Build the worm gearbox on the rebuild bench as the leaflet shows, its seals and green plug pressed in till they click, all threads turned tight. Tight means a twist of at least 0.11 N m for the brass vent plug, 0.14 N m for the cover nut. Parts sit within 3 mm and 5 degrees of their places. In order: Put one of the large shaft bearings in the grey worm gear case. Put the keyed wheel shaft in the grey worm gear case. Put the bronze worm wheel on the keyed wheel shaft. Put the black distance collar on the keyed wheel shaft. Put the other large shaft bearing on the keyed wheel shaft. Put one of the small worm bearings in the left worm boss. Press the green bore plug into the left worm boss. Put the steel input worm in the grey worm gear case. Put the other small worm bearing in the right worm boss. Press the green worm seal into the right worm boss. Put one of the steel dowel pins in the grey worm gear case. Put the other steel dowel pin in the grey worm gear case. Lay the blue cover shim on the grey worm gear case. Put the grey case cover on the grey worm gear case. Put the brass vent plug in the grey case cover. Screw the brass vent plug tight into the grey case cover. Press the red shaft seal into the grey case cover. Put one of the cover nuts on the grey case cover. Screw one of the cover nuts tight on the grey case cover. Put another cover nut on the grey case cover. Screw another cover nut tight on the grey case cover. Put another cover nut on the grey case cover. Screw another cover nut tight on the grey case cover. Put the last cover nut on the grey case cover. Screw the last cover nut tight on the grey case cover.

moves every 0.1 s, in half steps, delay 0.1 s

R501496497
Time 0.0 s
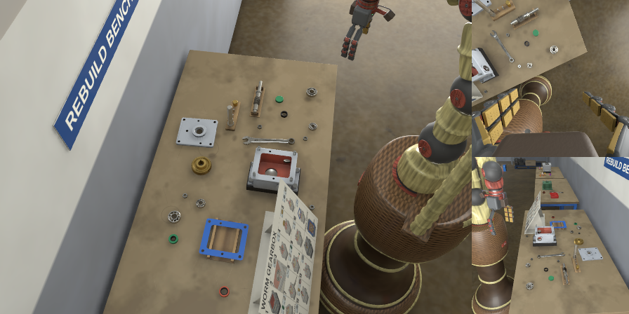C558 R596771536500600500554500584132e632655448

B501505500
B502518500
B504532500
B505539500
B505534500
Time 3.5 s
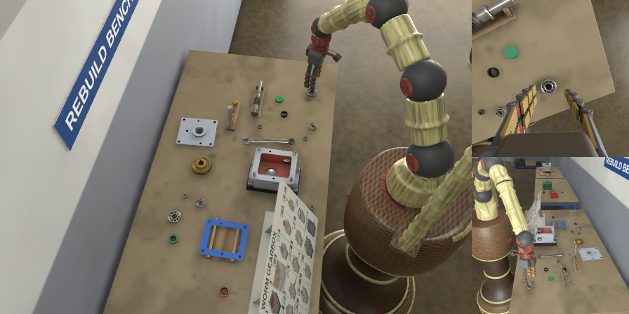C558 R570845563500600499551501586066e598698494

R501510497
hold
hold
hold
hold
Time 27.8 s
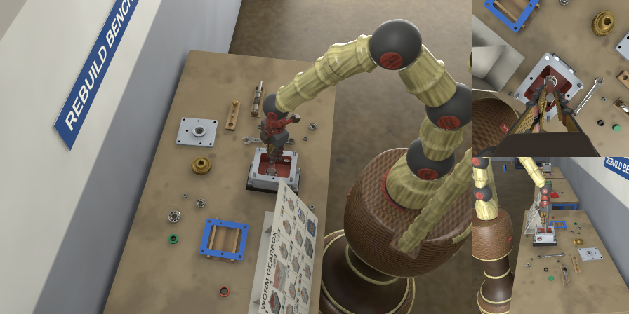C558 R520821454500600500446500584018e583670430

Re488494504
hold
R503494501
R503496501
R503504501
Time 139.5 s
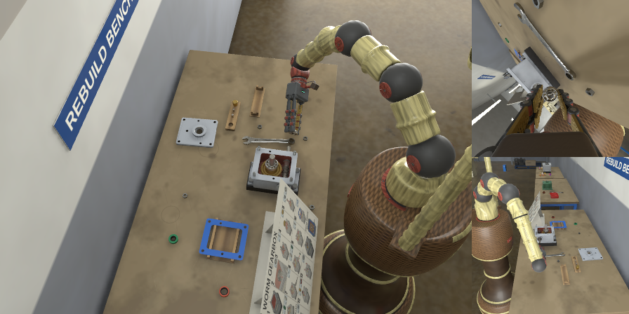C558 R543845498484532406568572513033e583735505

R479492441441514440500
R488494445460506460500
R495494464480502479500
hold
R500496500499500498500
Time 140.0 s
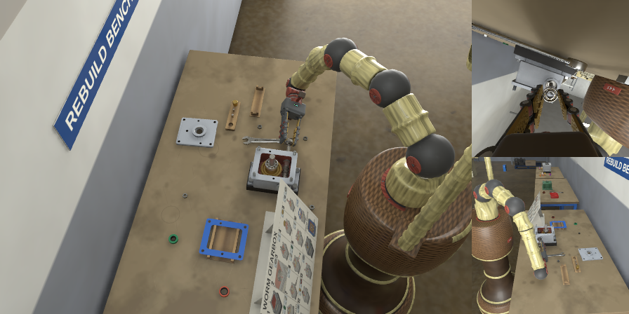C558 R539844487482500402591538484033e578753507

hold
hold
R500496496
hold
R502496490
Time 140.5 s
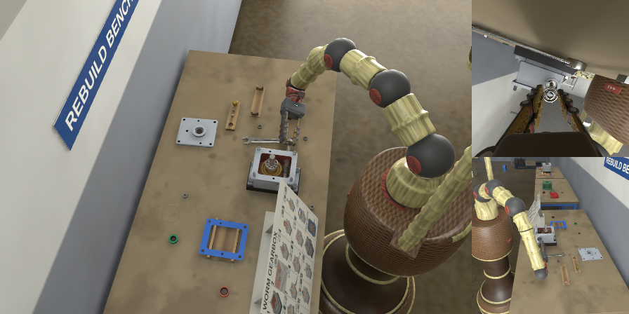C558 R539845487482500402591537484033e578754507

R502496481
R502496477500500496500
R500496482497500486500
R499498489495500478500
R501498493496500475500
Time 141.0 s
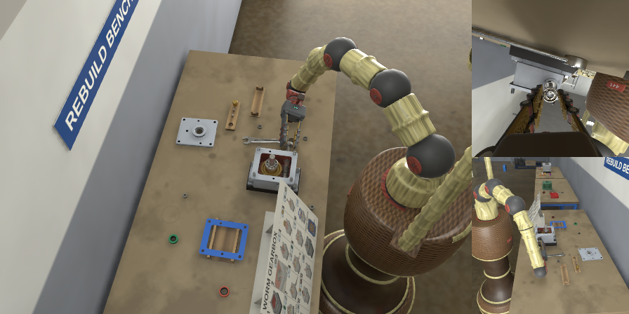C558 R539844483482500402594531483033e577752506

R501498493496500475500
R501496493496500475500
R500496491496500475500
R500496491496500475500
R500496491497500481500
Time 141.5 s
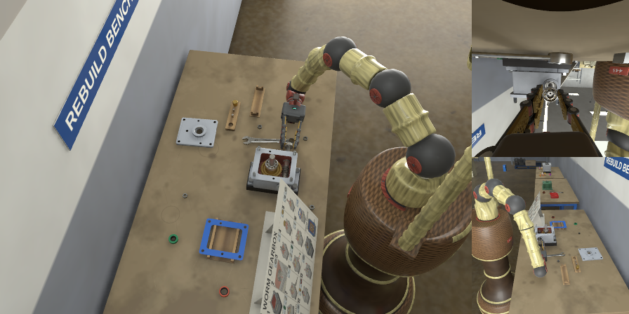C558 R539845482482500402598507482033e576751506

R498496492498500492500
hold
R501496497
hold
R498496487
R496496470
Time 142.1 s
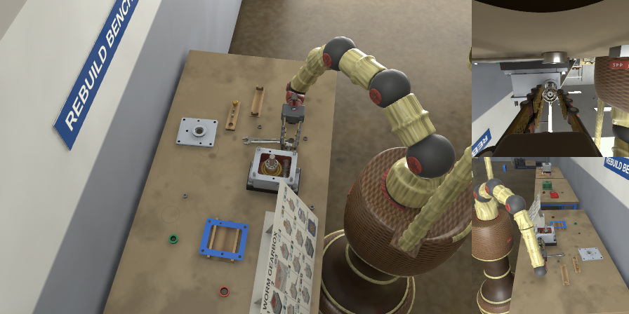C558 R539845481482500402598500482033e576751506

R493496459
R493496459
R493496463
R495496471
R496496479
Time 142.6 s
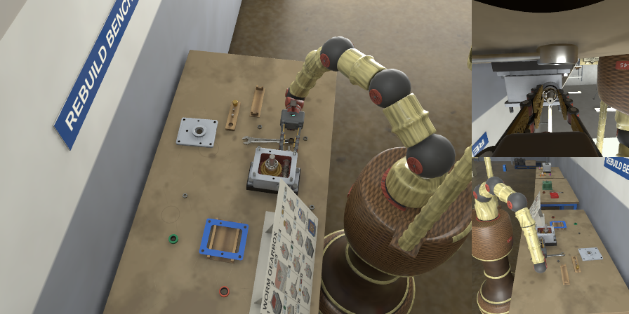C558 R537845473483500402598500483033e573749503

hold
hold
R499496494
R500496496500500500510
R500496496500500500508
hold
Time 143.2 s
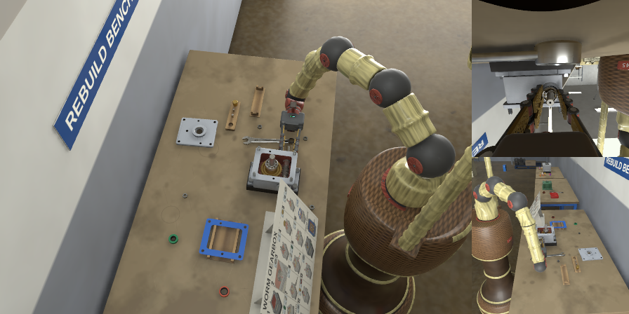C558 R537844472482500402598500482033e573748503

hold
hold
hold
hold
hold
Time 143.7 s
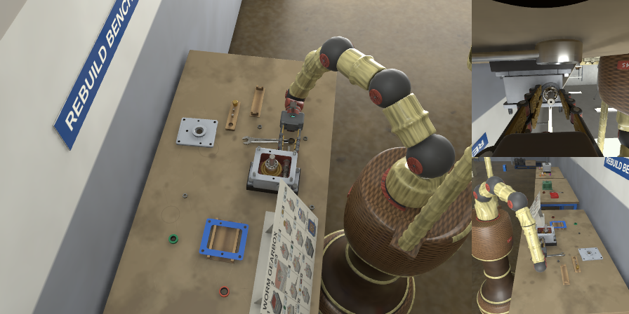C558 R537844472482500402598500482041e573748503

R502498499
R504498512
R505498522
R505496518
hold
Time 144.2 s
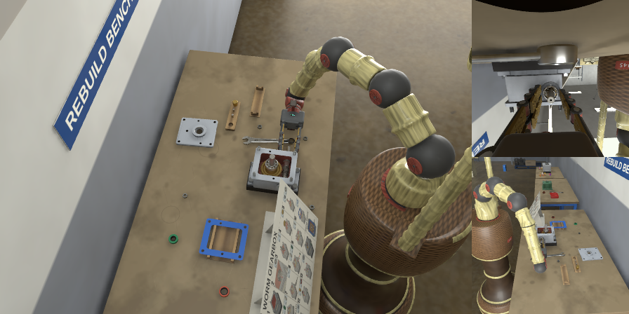C558 R537845475482500402598500482041e574749504

hold
R500498496500500500479
hold
hold
hold
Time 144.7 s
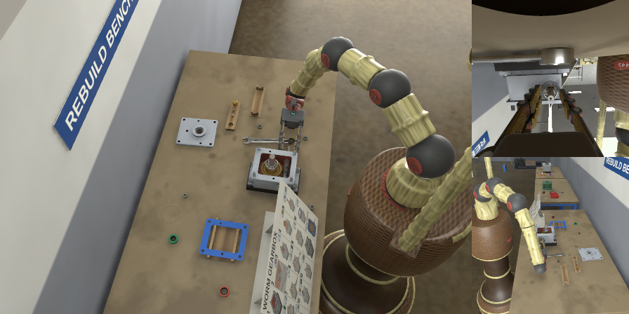C558 R537845476482500402598500482041e574750504

R501496497
hold
R500496496
R499498485
R496498475
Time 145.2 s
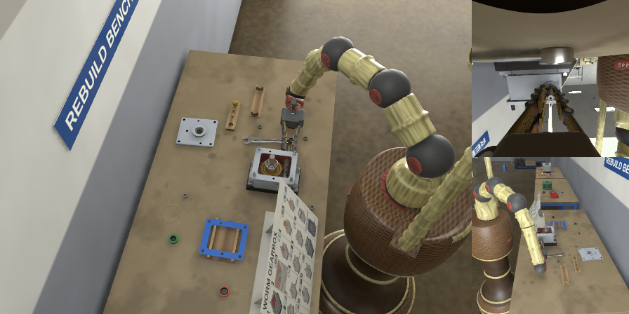C558 R537844476482500402598500482020e574749504

R496496470
R496496466
R496496466
R496498462
R497498459
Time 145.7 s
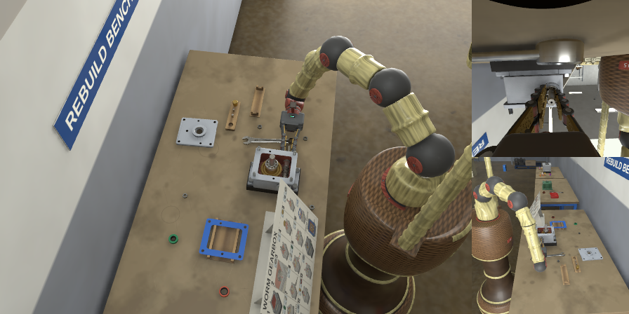C558 R537844472482500402598501482020e573747502

hold
hold
R503498492
R509498522
R513496556
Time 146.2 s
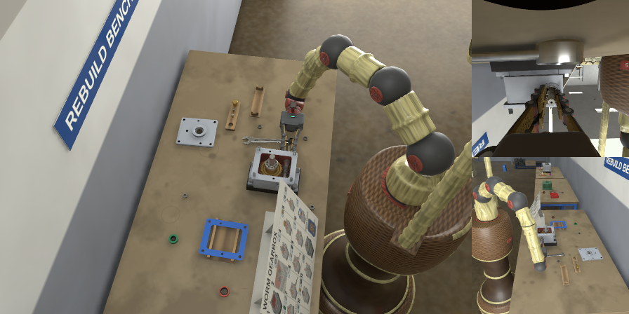C558 R537844472482500402598500482020e573747502

R516496586501500502534
R513500601508500503500
R502500602516500505500
R474494587521500507500
R445492559521498507500
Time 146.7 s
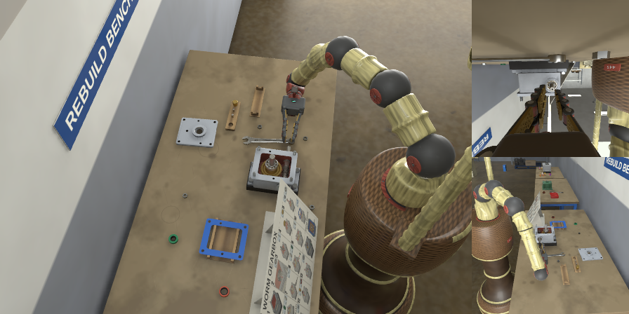C558 R539845494482505402598503482020e579753509

R411492518527496509500
R388494483530498510500
R379490456533498512500
R384492440535496511500
R388490433538494512500
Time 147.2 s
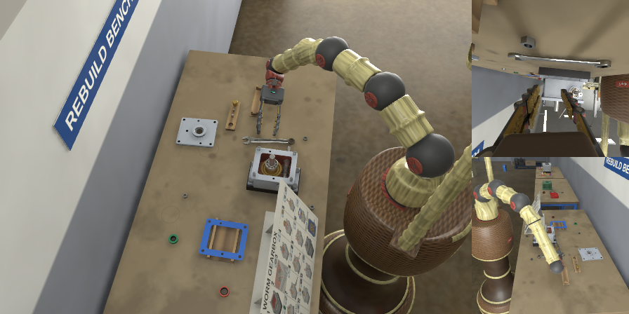C558 R515844498484528405598515488053e568748502

R392492429538494512500
R392492424539492511500
R395492421539490511500
R398490417539490511500
R403492415539490511500
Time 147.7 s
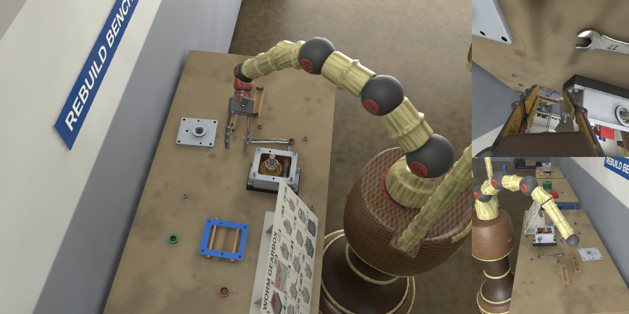C558 R485843479487557419596527503054e552730483

R407492410540488509500
R413490407539486507500
R418490405538484508500
R424490402538484508500
R430490397537484506500
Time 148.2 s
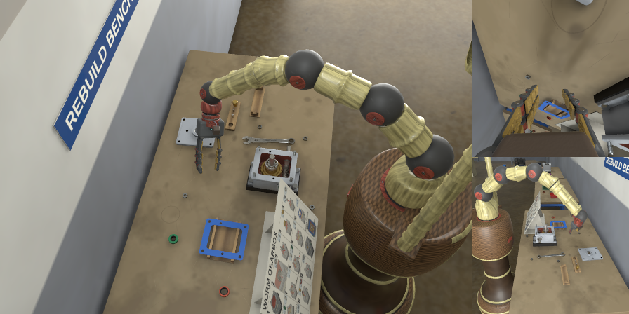C558 R459842455491582443592529526054e540718457

R436488391536484504500
R446488388535484503500
R453490385534484501500
R458492382531484500500
R460498381530484501500
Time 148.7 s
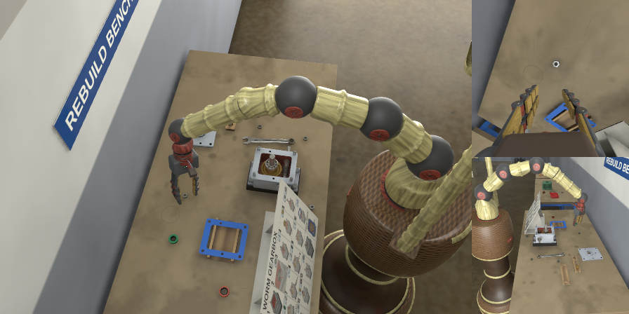C558 R441840425496596473585518549054e532714429

R459508384527484500500
R463520391524486499500
R474536421520490499500
R485544454515492499500
R497528481
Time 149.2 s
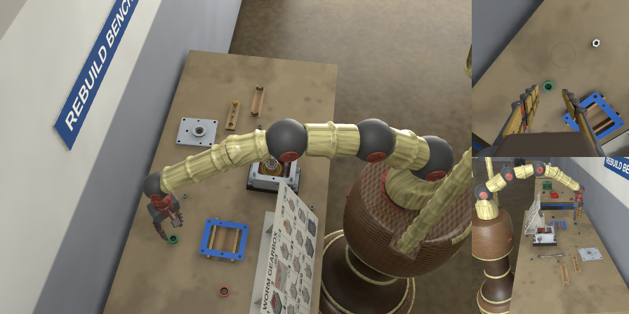C558 R430845396500600497578502562054e525726405

hold
hold
hold
hold
hold
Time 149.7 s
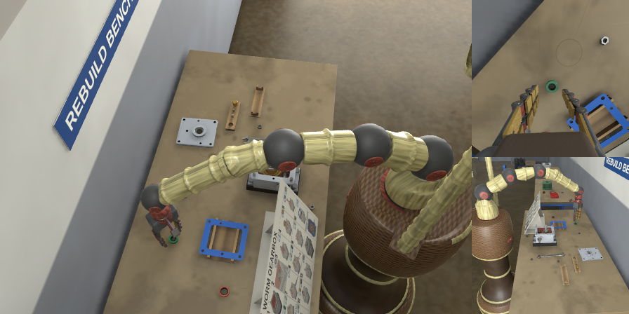C558 R429849393500600500577500564054e524730402

R504498500
R508496503
hold
hold
hold
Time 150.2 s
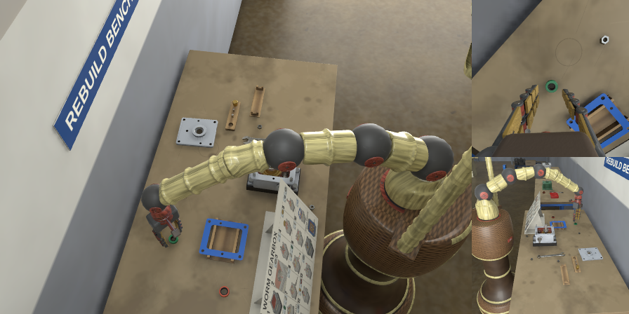C558 R430849393500600500577500564054e524730403

R502516504500500500492
R502536508
R504540507
R500526504501500502500
R504520503
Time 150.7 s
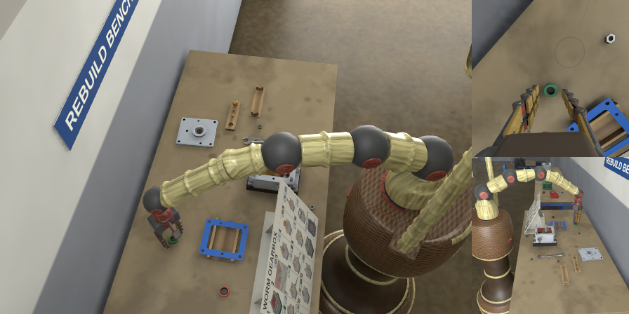C558 R430856394500600500577500564049e523735403

R505518502
R504510500
hold
R504500500500500500460
R504500500500500500490
